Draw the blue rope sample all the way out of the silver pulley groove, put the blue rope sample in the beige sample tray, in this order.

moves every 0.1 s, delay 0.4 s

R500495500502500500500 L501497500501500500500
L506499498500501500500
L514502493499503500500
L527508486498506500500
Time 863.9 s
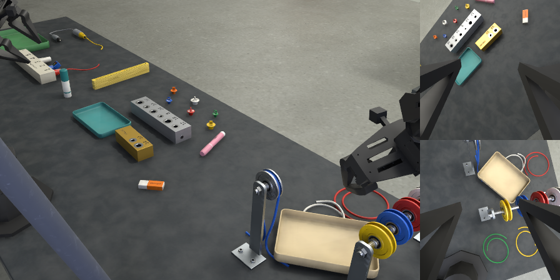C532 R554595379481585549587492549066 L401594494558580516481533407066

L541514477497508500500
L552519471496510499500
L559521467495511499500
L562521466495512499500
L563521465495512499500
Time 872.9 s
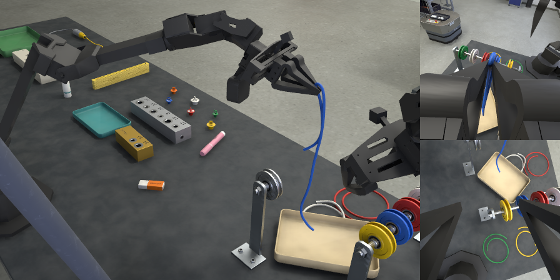C532 R554595379481585549587492549066 L546586425574542448442500418003

hold
hold
hold
hold
hold
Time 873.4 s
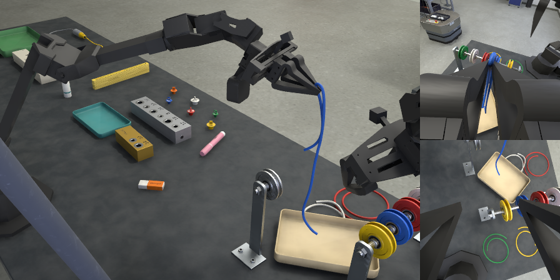C532 R554595379481585549587492549066 L546586425574542448442500418003

hold
hold
hold
hold
hold
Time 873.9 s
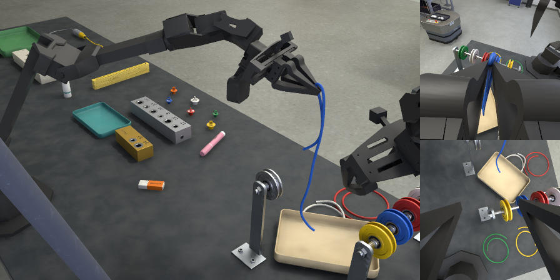C532 R554595379481585549587492549066 L546586425574542448442500418003

hold
hold
hold
hold
hold
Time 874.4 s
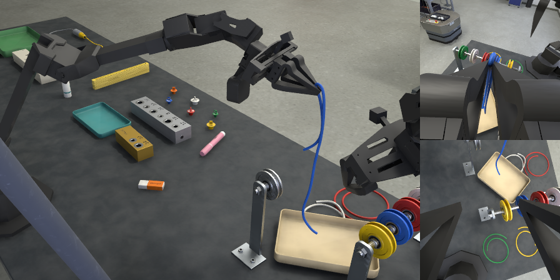C532 R554595379481585549587492549066 L546586425574542448442500418003

hold
hold
hold
hold
hold
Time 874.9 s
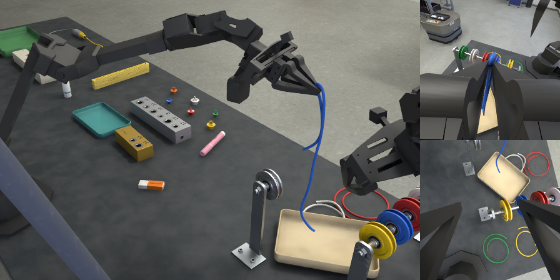C532 R554595379481585549587492549066 L546586425574542448442500418003

hold
hold
hold
hold
hold
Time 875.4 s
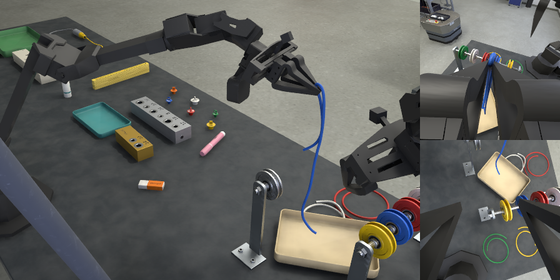C532 R554595379481585549587492549066 L546586425574542448442500418003

hold
hold
hold
hold
hold
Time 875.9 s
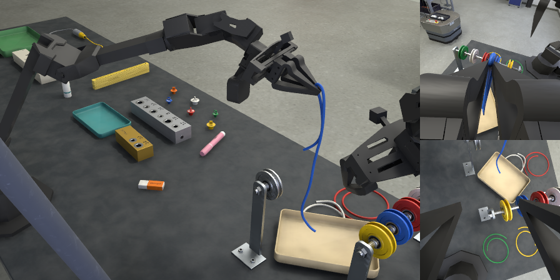C532 R554595379481585549587492549066 L546586425574542448442500418003

hold
L499493499499502497500
L499499498498506497500
L499508499498510497500
L499519501497514498500
L500529502497517498500
L500537501497519499500
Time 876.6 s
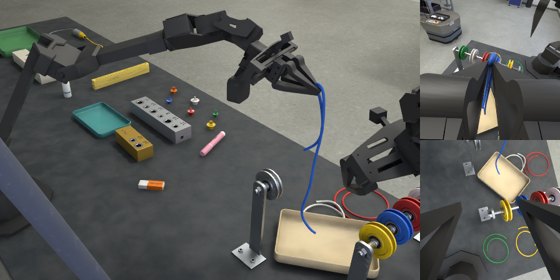C532 R554595379481585549587492549066 L546586425574541447441501419003

L501543501500516502500
L502544501503511504500
L503541501506506504500
L505541502507503504500
L508542503506501502500
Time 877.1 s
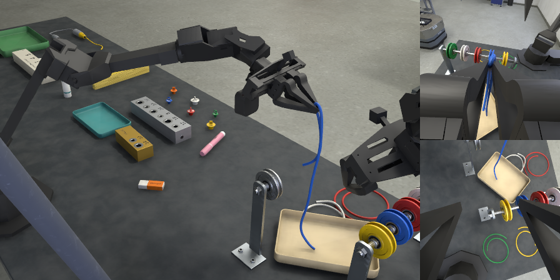C532 R554595379481585549587492549066 L547599425561540432425501434003

L511543503
L514543503500500498500
L516545503497500497500
L517544504495499495500
L516543505494499495500
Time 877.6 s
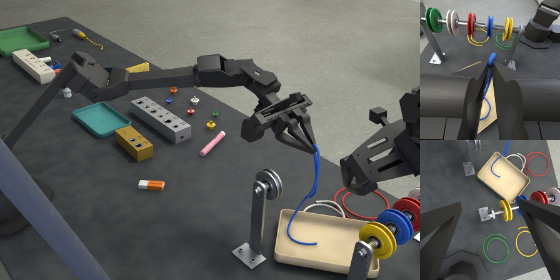C532 R554595379481585549587492549066 L549620426553549431421499439003

L514541503494499496500
L511540500496499497500
L506536498500499500500
L502531497505499502500
L497528496509499505500
